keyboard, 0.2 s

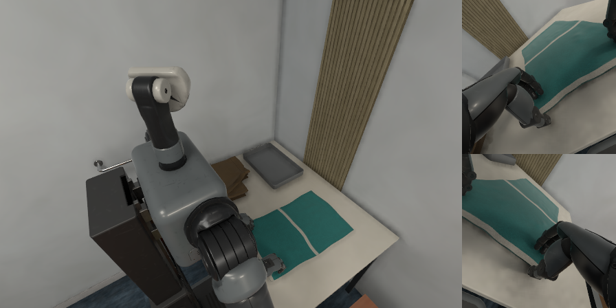R 99 1014 409, 10 99 6, 87 -11 49, 37, tips 16 14 124, 25 67 125, 6 67 125, -14 68 121. L -4 1015 594, 10 99 3, -87 10 -48, 45, tips 15 -9 123, 26 -70 124, 6 -69 124, -14 -68 121. Base. Camera 1034, -5 64 76, 100 8 0

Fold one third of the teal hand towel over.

R> d2 r1 w1 l1 x12 thumb 0 2 0 index 0 -3 0 middle 0 -3 0 ring 0 -2 0 L> d3 w1 i1 l1 x15 index 0 1 0 middle 0 3 0 ring 0 2 0
